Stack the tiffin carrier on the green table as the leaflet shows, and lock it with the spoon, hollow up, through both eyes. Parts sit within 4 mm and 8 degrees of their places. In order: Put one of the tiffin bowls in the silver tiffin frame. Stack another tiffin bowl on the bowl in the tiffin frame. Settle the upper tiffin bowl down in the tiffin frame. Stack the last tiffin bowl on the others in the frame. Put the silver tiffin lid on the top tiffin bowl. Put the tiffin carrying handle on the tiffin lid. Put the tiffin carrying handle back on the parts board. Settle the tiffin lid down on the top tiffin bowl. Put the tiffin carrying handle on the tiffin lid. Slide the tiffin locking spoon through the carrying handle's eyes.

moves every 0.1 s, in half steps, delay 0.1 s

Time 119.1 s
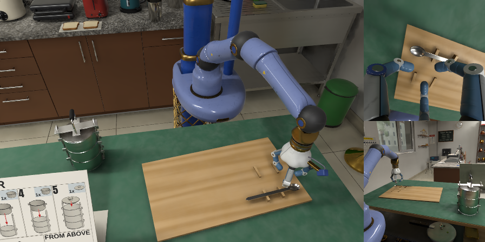C542 R587681382500600500400500496046t500469633i527515633m473515633e555602455

R536546482
R521540489499502498500
R508532494
R502516499
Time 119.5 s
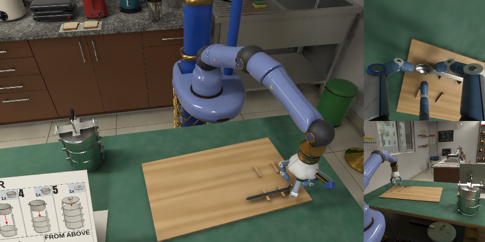C542 R592690380500600500400500497046t500469633i527515633m473515633e559610452

hold
hold
hold
Rt500501500i497499500m503499500
Rt500507500i492496500m508496500
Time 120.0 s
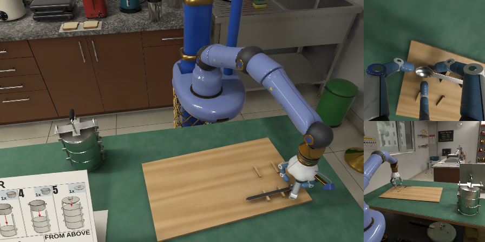C542 R592691380500600500400500497046t500469633i526515633m473515633e559610452

Rt500511500i489494500m511494500
Rt500511500i489494500m511494500
Rt500510500i495497500m505497500
Rt500498499i499499499m501499499
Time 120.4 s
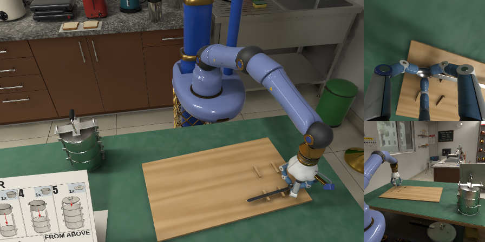C542 R592690380500600500400500497025t500479634i517510634m482510634e559610452

Rt500499497i497498497m504498497
Rt500500496i495497496m505497496
Rt500501498
hold
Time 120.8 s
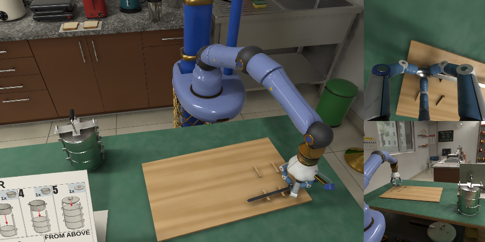C542 R592690380500600500400500497026t500477632i518509632m482509632e559610452

hold
R500476500t500504498i492497496m507497496
R498452501t500505498i491496495m509496495
R489438505t500505498
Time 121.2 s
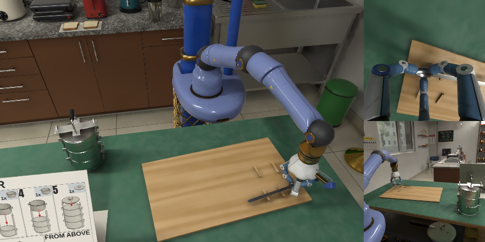C542 R592685380501600500400501497026t500477632i518509633m482509632e559609453

R476434510i490496494
R451442523
R428456535
R411468540
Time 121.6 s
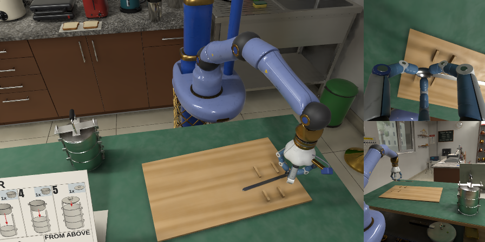C542 R582673384501600500400501497025t500478632i518509633m483509632e552596459

R405476543
R403478543
R403478543
R401478544
